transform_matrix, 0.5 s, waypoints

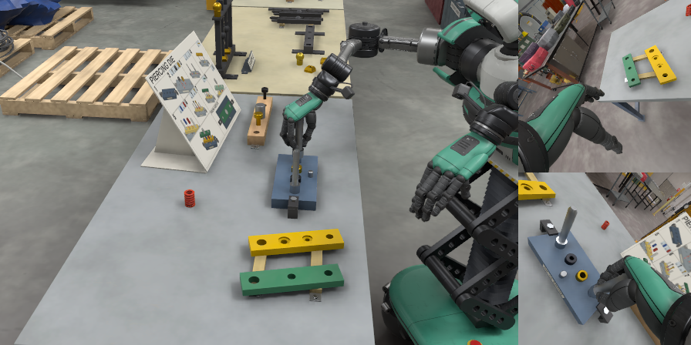R 597 -118 85, 1 0 -100, 100 9 1, 12, tips 15 31 124, 23 57 125, 6 59 125, -10 43 56, -22 42 51. L 497 397 214, 0 0 -100, -98 -19 0, 96, tips 15 12 123, 21 -106 124, 4 -106 125, -13 -107 122, -28 -104 102. Base. Camera 1046 1140 782, -22 -83 -51, -97 26 0
right matrix: -0.089 0.996 0.010 0.597 0.996 0.090 -0.002 -0.118 -0.003 0.010 -1.000 0.085; gripper: 0.012; thumb: 0.015 0.031 0.124; index: 0.023 0.057 0.125; middle: 0.006 0.059 0.125; ring: -0.010 0.043 0.056; little: -0.022 0.042 0.051
left matrix: 0.194 -0.981 0.004 0.497 -0.981 -0.194 0.003 0.397 -0.002 -0.005 -1.000 0.214; gripper: 0.096; thumb: 0.015 0.012 0.123; index: 0.021 -0.106 0.124; middle: 0.004 -0.106 0.125; ring: -0.013 -0.107 0.122; little: -0.028 -0.104 0.102
base: 0.000 0.000 0.000

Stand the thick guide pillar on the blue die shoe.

right matrix: -0.088 0.996 -0.013 0.595 0.996 0.088 -0.010 -0.121 -0.008 -0.014 -1.000 0.048; gripper: 0.000; thumb: 0.019 0.058 0.113; index: 0.021 0.044 0.120; middle: 0.005 0.047 0.119; little: -0.021 0.041 0.051
left matrix: 0.194 -0.981 0.004 0.498 -0.981 -0.194 0.005 0.397 -0.004 -0.005 -1.000 0.214
